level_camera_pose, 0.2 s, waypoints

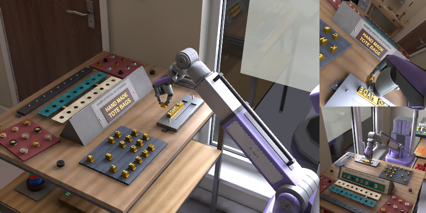R 25 940 1453, 10 99 -7, -85 12 51, 0, tips 15 34 122, 16 62 122, 7 33 70, -8 29 64, -17 31 57. Base. Camera 1021, 1 55 83, 100 -1 0
R506735613510599493415512551000t500500500i500500500m500500500r500500500l500500500 B500500500

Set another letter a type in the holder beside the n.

R523736631508600495415509551000t502514495i502487496r500500499l500500501 B499500500
